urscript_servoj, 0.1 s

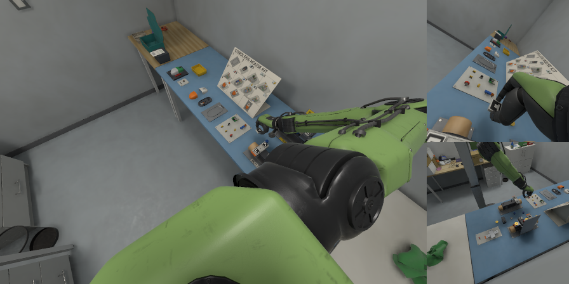R joints -50 78 98 -13 83, 335 -494 153, 4 -2 -100, 99 -12 4, 12, tips 15 28 124, 15 66 125, 6 45 62, -10 43 55. Torso joints 885. Base. Camera 105 -36 822, 40 -26 -88, -54 -84 0
servoj([-0.8665, 1.3599, 1.7090, -0.2275, 1.4424])
rq_move(223)
set_thumb([0.015, 0.028, 0.124])
set_index([0.015, 0.066, 0.125])
set_middle([0.006, 0.045, 0.062])
set_ring([-0.010, 0.043, 0.055])
set_torso([0.885])
set_base([0.000, 0.000, 0.0000])

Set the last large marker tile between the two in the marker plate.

servoj([-0.9607, 1.3885, 1.6814, -0.0653, 1.4409])
rq_move(255)
set_thumb([0.017, 0.048, 0.118])
set_index([0.018, 0.047, 0.119])
set_base([0.000, 0.000, -0.0001])
